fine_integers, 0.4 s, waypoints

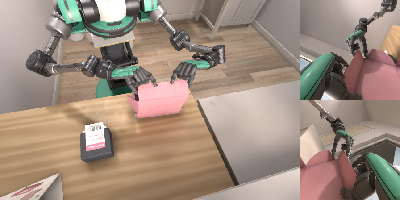R 652 -16 984, 71 40 -58, 6 78 62, 34, tips 16 16 124, 12 86 125, 7 44 66, -10 40 63, -21 40 56. L 680 114 985, 48 -67 -56, 29 73 -62, 46, tips 15 -4 124, 13 -89 125, 6 -43 71, -10 -40 66, -21 -39 60. Base. Camera 963 -162 1447, -47 25 -84, 39 92 5
65194,-1616,98403,3906,22585,7562,3424,1552,1554,12437,1236,8595,12532,657,4361,6583,-977,4028,6262,-2101,3995,5614,68033,11436,98491,1109,23560,-9809,4630,1495,-437,12402,1273,-8864,12525,627,-4269,7129,-971,-4014,6592,-2139,-3898,5962,0,0,0

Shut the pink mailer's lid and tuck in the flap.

64659,-1295,96128,687,22871,6068,4565,1508,503,12425,1691,8850,12540,657,4361,7683,-973,4013,6641,-2084,3897,5995,67570,11127,96250,4443,23158,-8125,4487,1514,-446,12405,1816,-8456,12577,661,-4349,7573,-975,-4016,6659,-2146,-3899,6023,24,-16,-10
